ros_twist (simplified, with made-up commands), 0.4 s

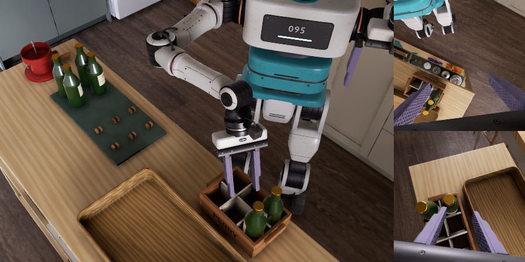R 611 -64 233, 37 21 -90, 49 -87 0, 58. L 389 207 460, 0 0 -100, 0 100 0, 128. Base. Camera 1216 -39 1140, -64 -16 -75, -24 97 0

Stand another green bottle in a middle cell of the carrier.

right_twist: {linear: {x: -0.110, y: -0.211, z: 0.010}, angular: {x: 0.00, y: 0.00, z: -0.44}}
right_gripper: {position: 0.058}
left_twist: {linear: {x: 0.000, y: 0.000, z: 0.000}, angular: {x: 0.00, y: 0.00, z: 0.00}}
left_gripper: {position: 0.128}
cmd_vel: {linear: {x: 0.000, y: 0.000}, angular: {z: 0.000}}
